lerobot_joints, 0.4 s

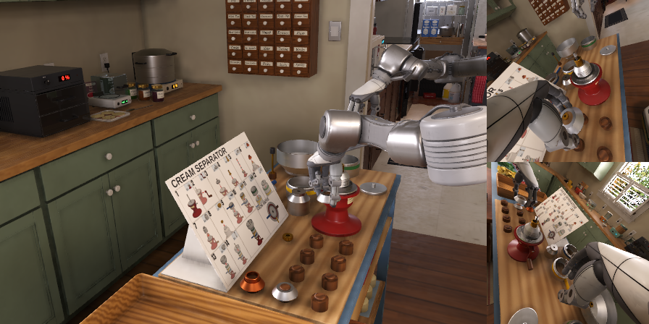R joints 45 68 -45 141 59 -69 40, 522 -189 267, 0 0 -100, 76 65 0, 30, tips 15 28 134, 26 74 135, 7 74 136, -11 43 71. L joints 47 80 -61 132 72 -46 16, 519 242 193, -9 1 -100, -64 77 7, 52, tips 13 -17 134, 26 -85 136, 6 -85 135, -11 -47 60. Torso joints 807. Base. Camera 267 1254 679, 41 -84 -35, -90 -43 -2
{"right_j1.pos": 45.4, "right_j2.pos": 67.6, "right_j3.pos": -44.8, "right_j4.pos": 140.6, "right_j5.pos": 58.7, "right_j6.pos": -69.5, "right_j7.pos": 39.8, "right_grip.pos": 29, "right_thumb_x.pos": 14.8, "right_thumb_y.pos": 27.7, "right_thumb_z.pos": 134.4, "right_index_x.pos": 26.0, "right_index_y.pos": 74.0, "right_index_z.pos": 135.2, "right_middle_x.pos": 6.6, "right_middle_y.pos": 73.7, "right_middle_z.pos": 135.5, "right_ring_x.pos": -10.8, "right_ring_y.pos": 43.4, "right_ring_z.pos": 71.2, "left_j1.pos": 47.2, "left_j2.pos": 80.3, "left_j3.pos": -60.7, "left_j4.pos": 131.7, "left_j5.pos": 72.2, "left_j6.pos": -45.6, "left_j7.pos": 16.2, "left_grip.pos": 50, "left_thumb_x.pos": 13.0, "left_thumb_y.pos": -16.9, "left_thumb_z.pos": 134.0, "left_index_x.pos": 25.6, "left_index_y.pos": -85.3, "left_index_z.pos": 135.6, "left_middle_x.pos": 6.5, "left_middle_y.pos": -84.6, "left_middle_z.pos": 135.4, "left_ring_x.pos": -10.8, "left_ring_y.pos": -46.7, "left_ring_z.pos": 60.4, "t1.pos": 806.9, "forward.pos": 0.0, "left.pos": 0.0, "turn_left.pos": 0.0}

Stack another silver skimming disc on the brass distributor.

{"right_j1.pos": 45.4, "right_j2.pos": 67.6, "right_j3.pos": -44.7, "right_j4.pos": 140.6, "right_j5.pos": 58.7, "right_j6.pos": -69.4, "right_j7.pos": 39.9, "right_grip.pos": 29, "right_thumb_x.pos": 14.9, "right_thumb_y.pos": 28.1, "right_thumb_z.pos": 134.5, "right_index_x.pos": 26.0, "right_index_y.pos": 74.1, "right_index_z.pos": 135.3, "right_middle_x.pos": 7.0, "right_middle_y.pos": 74.3, "right_middle_z.pos": 135.0, "right_ring_x.pos": -10.8, "right_ring_y.pos": 43.7, "right_ring_z.pos": 70.5, "left_j1.pos": 57.6, "left_j2.pos": 69.0, "left_j3.pos": -59.8, "left_j4.pos": 131.3, "left_j5.pos": 72.8, "left_j6.pos": -58.0, "left_j7.pos": 27.6, "left_grip.pos": 36, "left_thumb_x.pos": 13.0, "left_thumb_y.pos": -38.9, "left_thumb_z.pos": 130.0, "left_index_x.pos": 24.5, "left_index_y.pos": -73.1, "left_index_z.pos": 134.2, "left_middle_x.pos": 7.0, "left_middle_y.pos": -74.5, "left_middle_z.pos": 132.9, "left_ring_x.pos": -10.8, "left_ring_y.pos": -46.0, "left_ring_z.pos": 60.8, "t1.pos": 806.9, "forward.pos": 0.0, "left.pos": 0.2, "turn_left.pos": 0.0}
